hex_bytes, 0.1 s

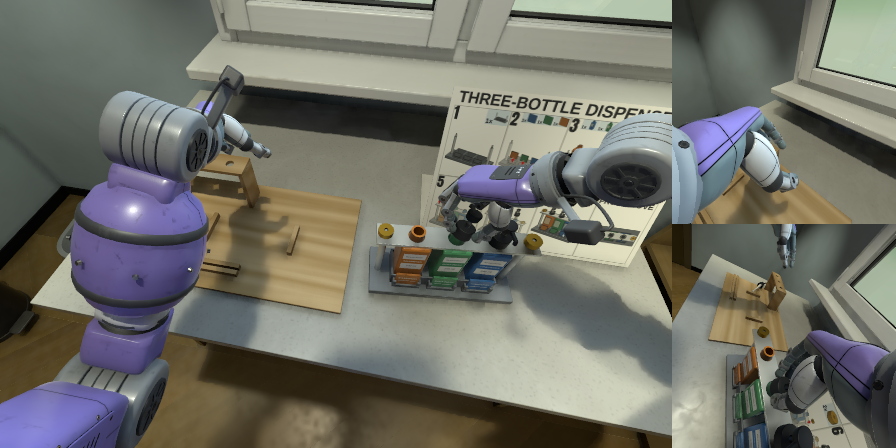R 201 401 281, 0 100 0, -74 0 67, 27, tips 15 23 124, 24 61 125, 6 69 125, -10 40 66. L -133 329 398, 47 78 42, 67 0 -74, 27, tips 15 -18 124, 15 -76 126, 7 -44 74, -10 -40 66. Base. Head 3 54. Camera 572, 0 81 58, 100 0 0

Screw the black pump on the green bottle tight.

8018008088007FF73DBE18008008008017ED801800800800800800800800800800800800800B94800800800800800800800800800800800800800800800800800
